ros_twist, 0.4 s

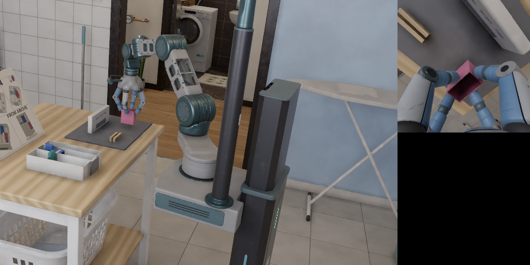R 554 -377 98, 0 0 -100, 12 -99 0, 32, tips 0 -24 157, 38 0 158, 0 27 158, -38 0 158. Base. Camera -381 1388 797, 30 -88 -36, -93 -36 11

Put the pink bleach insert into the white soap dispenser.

twist: {linear: {x: -0.011, y: 0.223, z: 0.038}, angular: {x: 0.00, y: 0.00, z: 0.00}}
gripper: {position: 0.017}
thumb: {thumb_x: 0.000, thumb_y: 0.000, thumb_z: 0.000}
index: {index_x: 0.000, index_y: 0.000, index_z: 0.000}
middle: {middle_x: 0.000, middle_y: 0.000, middle_z: 0.000}
ring: {ring_x: 0.000, ring_y: 0.000, ring_z: 0.000}
cmd_vel: {linear: {x: 0.000, y: 0.000}, angular: {z: 0.000}}
